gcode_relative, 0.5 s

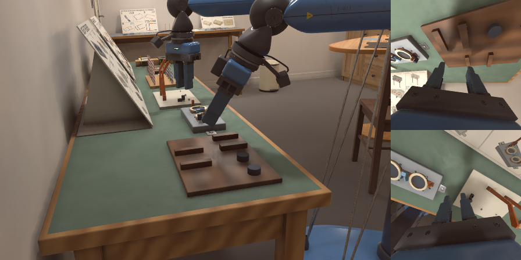R 533 -261 77, 1 -1 -100, 60 -80 1, 24. L 541 71 83, 45 -21 -87, 43 90 0, 52. Base. Camera 723 731 302, -20 -92 -35, -97 23 -4

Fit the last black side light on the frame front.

T1 G91 G1 X2.2 Y-43.3 Z-7.7 A4.2 B-4.8 C-31.3 S24.1
